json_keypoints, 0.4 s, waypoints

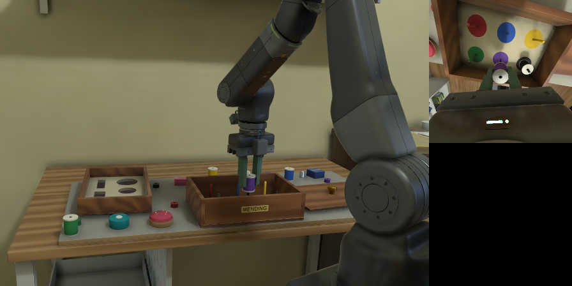R 465 -15 107, 0 0 -100, 0 -100 0, 30. Base. Camera -307 580 421, 82 -52 -22, -53 -85 4
{"arm": {"points": [465.3, -15.6, 227.3, 465.1, 9.7, 107.4, 465.1, -40.3, 107.3]}, "base": [0.0, 0.0, 0.000]}

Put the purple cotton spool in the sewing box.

{"arm": {"points": [465.7, -15.2, 196.7, 465.7, 4.9, 76.7, 465.7, -35.4, 76.7]}, "base": [0.1, 0.1, 0.000]}
